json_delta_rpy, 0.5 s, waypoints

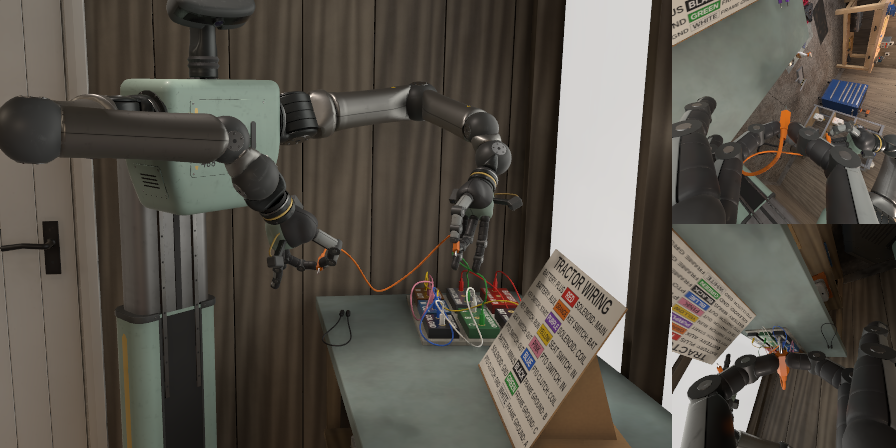R 432 -38 277, 0 64 -77, -91 -32 -27, 5, tips 0 -14 128, 23 89 140, 0 9 131, -23 86 141. L 539 245 300, 14 -76 -64, 9 -63 77, 4, tips 0 12 144, 23 -77 145, 0 -10 146, -23 -77 145. Base. Camera 1336 -970 606, -67 72 -19, 73 68 1

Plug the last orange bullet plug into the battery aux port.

{"right": {"position": {"x": 10.8, "y": 71.0, "z": -26.3}, "rotation": {"roll": 0.0, "pitch": -0.1, "yaw": -0.1}, "grip": 0.00, "thumb": {"thumb_x": 0.0, "thumb_y": 3.7, "thumb_z": -2.0}, "index": {"index_x": 0.0, "index_y": 4.7, "index_z": -3.8}, "middle": {"middle_x": 0.0, "middle_y": -4.0, "middle_z": -2.0}, "ring": {"ring_x": 0.0, "ring_y": 0.1, "ring_z": -0.1}}, "left": {"position": {"x": -8.3, "y": 98.5, "z": -0.2}, "rotation": {"roll": 6.7, "pitch": 18.9, "yaw": 24.5}, "grip": 0.00, "thumb": {"thumb_x": 0.0, "thumb_y": -25.2, "thumb_z": -13.3}, "index": {"index_x": 0.0, "index_y": 0.1, "index_z": 0.1}, "middle": {"middle_x": 0.0, "middle_y": 39.8, "middle_z": -29.0}, "ring": {"ring_x": 0.0, "ring_y": 0.1, "ring_z": 0.1}}, "base": {"forward": 0.0, "left": 0.1, "turn_left": 0.0}}
